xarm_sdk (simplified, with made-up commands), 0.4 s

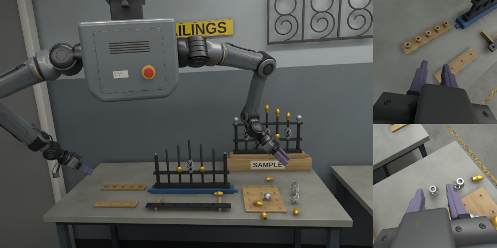R 131 -673 943, -41 -58 -70, -82 57 1, 44. L 277 289 938, 37 -61 -70, -86 -51 0, 29. Base. Camera -1088 -66 1468, 97 -11 -24, -12 -99 -6
right.set_servo_cartesian([131.0, -672.9, 943.1, 179.6, -45.4, -124.7])
right.set_gripper_position(394)
left.set_servo_cartesian([276.8, 288.9, 937.8, 179.8, -45.6, -58.9])
left.set_gripper_position(264)
base.move(0.0, 0.0, 0.0)

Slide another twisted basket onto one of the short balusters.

right.set_servo_cartesian([52.3, -661.7, 862.9, 180.1, -45.0, -119.2])
left.set_servo_cartesian([277.1, 289.4, 937.8, 179.8, -45.7, -58.9])
base.move(-0.1, 0.0, 0.0)
